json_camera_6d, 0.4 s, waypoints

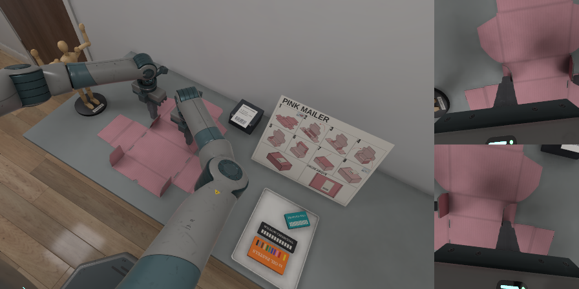R -113 -14 1007, -8 50 86, 86 47 -19, 0. L -270 -125 1061, -9 54 84, 86 46 -21, 0. Base. Camera 918, 10 -54 -84
{"right": {"position": [-0.113, -0.014, 1.007], "rotation": [0.506, -0.725, 0.467, 0.859, 0.474, -0.194], "gripper": 0.000}, "left": {"position": [-0.270, -0.125, 1.061], "rotation": [0.501, -0.702, 0.507, 0.861, 0.463, -0.209], "gripper": 0.000}, "base": [0.000, 0.000, 0.000]}

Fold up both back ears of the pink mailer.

{"right": {"position": [-0.192, 0.027, 0.959], "rotation": [0.510, -0.811, 0.285, 0.860, 0.470, -0.201], "gripper": 0.000}, "left": {"position": [-0.253, -0.171, 1.092], "rotation": [0.509, -0.773, 0.378, 0.860, 0.469, -0.200], "gripper": 0.000}, "base": [0.000, 0.000, 0.000]}
